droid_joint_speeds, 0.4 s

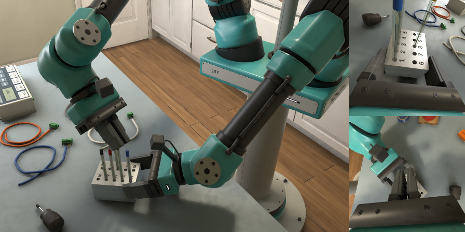R joints -15 64 47 25 67 94, 794 31 168, -2 69 -72, 100 2 -1, 6. L joints 1 61 79 94 40 37, 763 30 43, 54 -79 -31, -83 -56 0, 75. Camera 1120 450 606, -62 -52 -59, -64 77 0

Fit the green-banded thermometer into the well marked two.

[0.01, 0.02, 0.01, 0.01, -0.03, -0.03, 1.00, 0.00, 0.00, 0.00, 0.00, 0.00, 0.00, 0.31]
